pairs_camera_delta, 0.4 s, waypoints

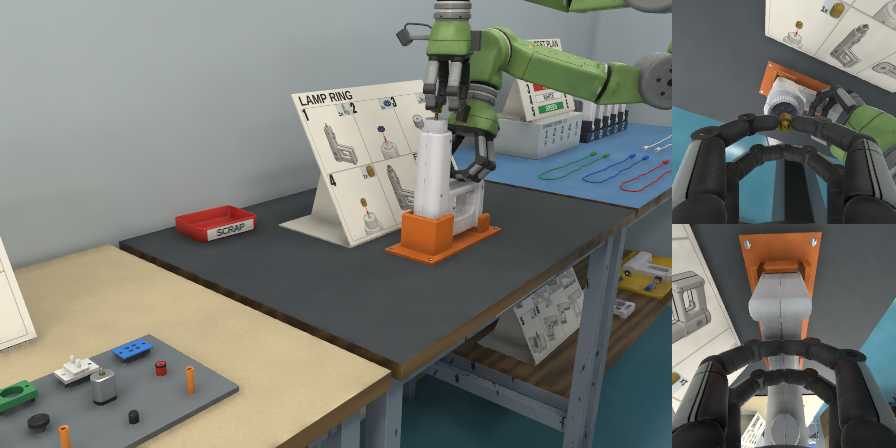R 225 -79 1168, -26 97 2, 74 21 -63, 0, tips 18 -6 129, 18 5 129, -18 6 131, -18 -6 130. L 187 -188 1062, -1 95 31, 37 -28 88, 10, tips 18 14 130, 18 -13 130, -18 -6 131, -18 5 131. Base. Camera 399, 1 -95 -31

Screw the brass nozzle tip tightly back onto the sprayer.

R: position x=+1 y=+3 z=+1 rotation rx=-0.1 ry=-0.1 rz=+0.0 thumb thumb_x=+0 thumb_y=+6 thumb_z=-3 index index_x=+0 index_y=-10 index_z=-5 middle middle_x=+0 middle_y=-11 middle_z=-7 ring ring_x=+0 ring_y=+11 ring_z=-7 | L: position x=+0 y=+6 z=+1 rotation rx=+0.0 ry=+0.0 rz=+0.1 grip=-10 thumb thumb_x=+0 thumb_y=-8 thumb_z=-5 index index_x=-2 index_y=+13 index_z=-7 middle middle_x=+0 middle_y=+12 middle_z=-8 ring ring_x=+0 ring_y=-12 ring_z=-8 | base forward=+0 left=+0 turn_left=+0.0
